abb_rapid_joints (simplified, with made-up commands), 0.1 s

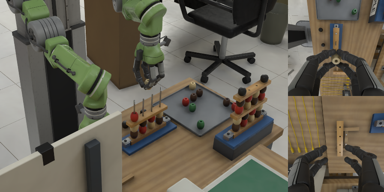R joints 9 4 51 41 140 118 41, 553 -273 130, 0 0 -100, -1 100 0, 45, tips 18 -30 147, 18 31 146, -18 31 146, -18 -31 146. L joints -27 -7 66 53 58 -146 -94, 473 0 227, 0 1 -100, 100 1 0, 0, tips 19 8 146, 18 -8 146, -18 -8 146, -18 8 146. Torso joints 837. Base. Camera 1361 -853 1019, -60 57 -57, 67 74 3
T_ROB_R: MoveAbsJ [8.8,3.7,50.8,41.4,140.0,117.9,41.0], v10, fine, tool0;
T_ROB_R: g_MoveTo 45.3;
T_ROB_R: Set_thumb [18.4,-30.5,146.9];
T_ROB_R: Set_index [18.4,30.9,146.2];
T_ROB_R: Set_middle [-18.4,30.8,146.2];
T_ROB_R: Set_ring [-18.4,-30.7,146.1];
T_ROB_L: MoveAbsJ [-27.0,-7.3,66.1,52.8,58.1,-146.1,-93.8], v10, fine, tool0;
T_ROB_L: g_MoveTo 0.0;
T_ROB_L: Set_thumb [18.7,8.0,146.2];
T_ROB_L: Set_index [18.4,-7.8,145.8];
T_ROB_L: Set_middle [-18.4,-7.6,145.7];
T_ROB_L: Set_ring [-18.4,7.8,145.9];
Set_torso [837.5];
Set_base [0.0,0.0,0.0];

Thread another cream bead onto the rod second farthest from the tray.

T_ROB_R: MoveAbsJ [8.8,3.6,50.9,41.5,140.0,118.0,41.0], v10, fine, tool0;
T_ROB_R: g_MoveTo 45.6;
T_ROB_R: Set_index [18.4,30.9,146.0];
T_ROB_R: Set_middle [-18.4,30.9,146.1];
T_ROB_R: Set_ring [-18.4,-30.8,146.1];
T_ROB_L: MoveAbsJ [-28.9,-5.3,63.3,52.4,56.3,-143.3,-93.9], v150, fine, tool0;
T_ROB_L: Set_thumb [17.7,8.0,146.2];
T_ROB_L: Set_index [18.4,-6.6,145.2];
T_ROB_L: Set_middle [-18.4,-5.9,145.0];
T_ROB_L: Set_ring [-18.4,6.7,145.8];
